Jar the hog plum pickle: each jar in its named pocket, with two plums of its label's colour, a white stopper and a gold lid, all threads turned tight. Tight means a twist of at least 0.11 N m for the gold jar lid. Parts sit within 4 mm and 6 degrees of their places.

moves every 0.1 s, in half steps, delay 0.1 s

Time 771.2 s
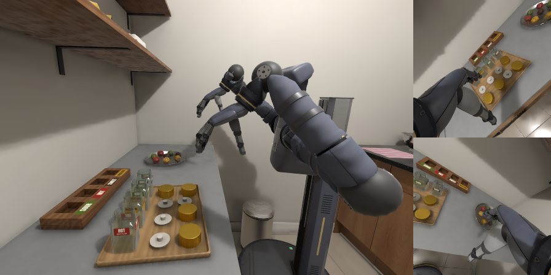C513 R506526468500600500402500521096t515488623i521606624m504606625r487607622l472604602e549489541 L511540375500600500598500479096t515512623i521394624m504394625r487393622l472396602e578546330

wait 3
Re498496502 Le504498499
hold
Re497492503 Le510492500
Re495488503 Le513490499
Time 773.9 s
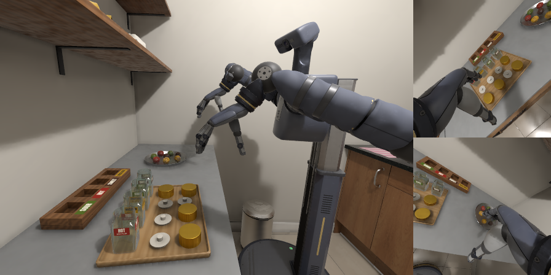C513 R506526468500600500402500521096t515488623i521606624m504606625r487607622l472604602e540466543 L511540375500600500598500479096t515512623i521394624m504394625r487393622l472396602e599521332

Re490480498 Le514468503
Re490480498 Le514466503
Re491480496 Le514466503
Re491480496 Le512466503
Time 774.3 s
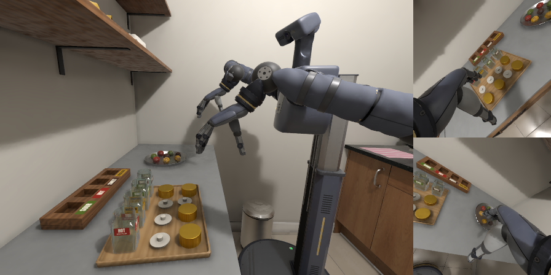C513 R506526468500600500402500521096t515488623i521606624m504606625r487607622l472604602e538461542 L511540375500600500598500479096t515512623i521394624m504394625r487393622l472396602e603512332

Re491480496 L500498502e510466502
Re491480496 Le510464502
Re491480496 Le510462502
Re491480496 Le510462502
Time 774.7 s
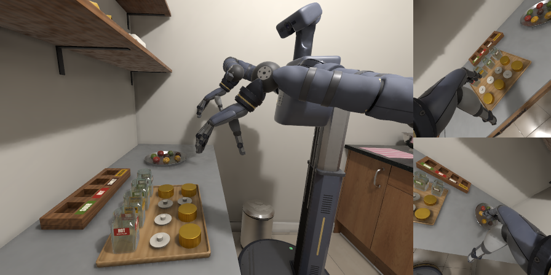C513 R506526468500600500402500521096t515488623i521606624m504606625r487607622l472604602e536457541 L511540376500600500598500479096t515512623i521394624m504394625r487393622l472396602e605504333

R500498500e491480494 Le508460502
Re491480494 Le506460501
Re491480494 Le504460501
Re493482494 Le504464501
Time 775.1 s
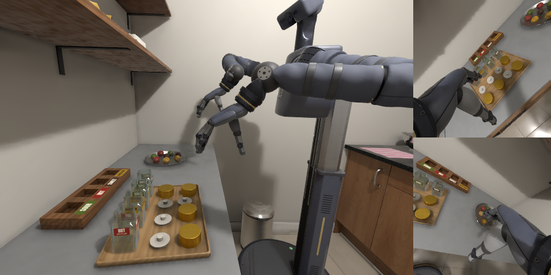C513 R506526468500600500402500521096t515488623i521606624m504606625r487607622l472604602e534452540 L511540376500600500598500479096t515512623i521394624m504394625r487393622l472396602e606495333

Re495486497 Le502470500
Re495490497 Le502476500
Re497490497 L500498500e500478500
Re497490497 Le500480500
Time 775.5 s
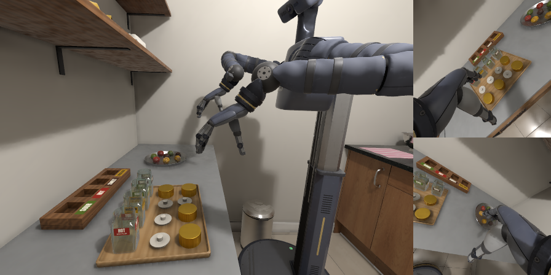C513 R506526468500600500402500521096t515488623i521606624m504606625r487607622l472604602e532450539 L511540375500600500598500479096t515512623i521394624m504394625r487393622l472396602e606489333

hold
R502498500e498494500 Le500488500
Re498494500
hold
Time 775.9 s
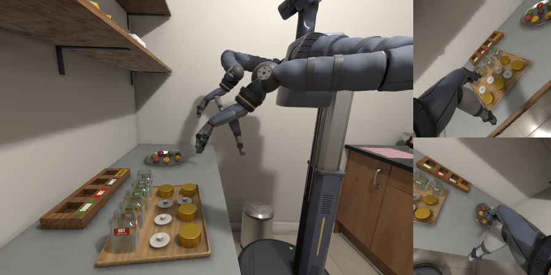C513 R506526468500600500402500521096t515488623i521606624m504606625r487607622l472604602e532448538 L511540375500600500598500479096t515512623i521394624m504394625r487393622l472396602e606486333

hold
L500498500
hold
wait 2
B496500507
